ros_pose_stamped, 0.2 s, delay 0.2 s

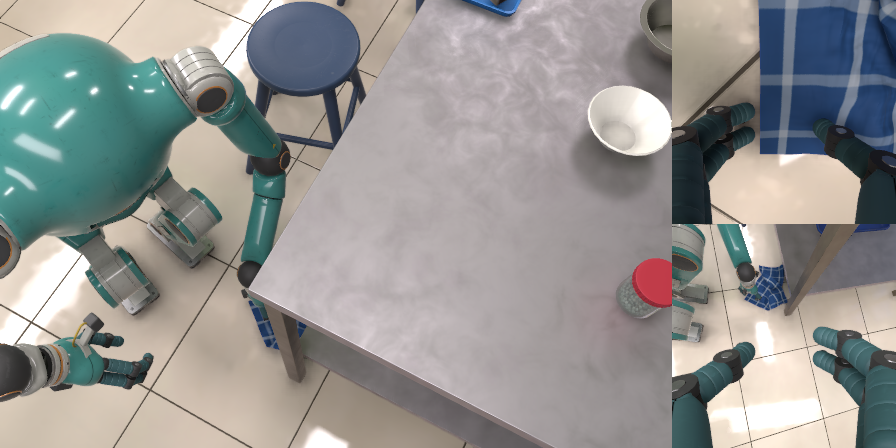R 446 -169 685, 8 52 -85, 98 14 17, 50, tips 0 -34 145, 12 33 146, -12 33 147. L 331 135 17, 0 1 -100, 91 -42 0, 50, tips 0 34 145, 12 -33 146, -12 -33 146. Camera 852 -93 1723, -29 29 -91, 70 72 0
right_pose: {position: {x: 0.4464, y: -0.1695, z: 0.6855}, orientation: {x: -0.613, y: -0.742, z: -0.232, w: 0.140}}
right_gripper: {position: 0.0497}
right_thumb: {thumb_x: 0.0000, thumb_y: -0.0339, thumb_z: 0.1452}
right_index: {index_x: 0.0115, index_y: 0.0326, index_z: 0.1462}
right_middle: {middle_x: -0.0115, middle_y: 0.0331, middle_z: 0.1466}
left_pose: {position: {x: 0.3309, y: 0.1350, z: 0.0166}, orientation: {x: -0.843, y: -0.537, z: -0.003, w: 0.002}}
left_gripper: {position: 0.0497}
left_thumb: {thumb_x: 0.0000, thumb_y: 0.0338, thumb_z: 0.1454}
left_index: {index_x: 0.0115, index_y: -0.0327, index_z: 0.1465}
left_middle: {middle_x: -0.0115, middle_y: -0.0333, middle_z: 0.1465}

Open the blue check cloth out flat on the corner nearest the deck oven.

right_pose: {position: {x: 0.4466, y: -0.1694, z: 0.6851}, orientation: {x: -0.614, y: -0.742, z: -0.232, w: 0.140}}
right_gripper: {position: 0.0493}
right_thumb: {thumb_x: 0.0000, thumb_y: -0.0340, thumb_z: 0.1452}
right_index: {index_x: 0.0115, index_y: 0.0322, index_z: 0.1459}
right_middle: {middle_x: -0.0115, middle_y: 0.0329, middle_z: 0.1472}
left_pose: {position: {x: 0.3299, y: 0.1361, z: 0.0150}, orientation: {x: -0.843, y: -0.538, z: -0.003, w: 0.001}}
left_gripper: {position: 0.0435}
left_thumb: {thumb_x: 0.0000, thumb_y: 0.0289, thumb_z: 0.1454}
left_index: {index_x: 0.0115, index_y: -0.0279, index_z: 0.1464}
left_middle: {middle_x: -0.0115, middle_y: -0.0282, middle_z: 0.1468}
